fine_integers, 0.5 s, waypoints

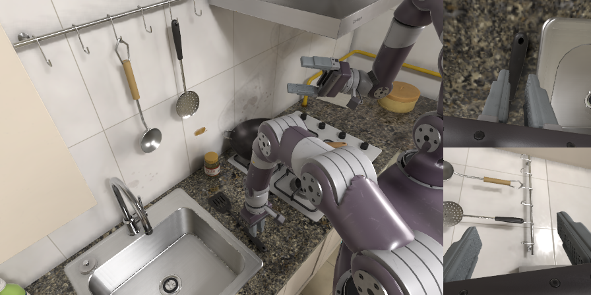R 418 -200 566, 76 62 17, -35 18 92, 94. L 406 -13 73, -6 2 -100, 27 96 0, 22. Camera 137 466 946, 48 -57 -67, -79 -62 -4
41789,-19981,56556,4055,15445,15260,9400,40595,-1280,7323,-4145,-30517,-142,2165

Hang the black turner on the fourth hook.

41811,-19996,56547,4052,15445,15264,9400,48064,-3486,3823,-4308,-31569,57,2165
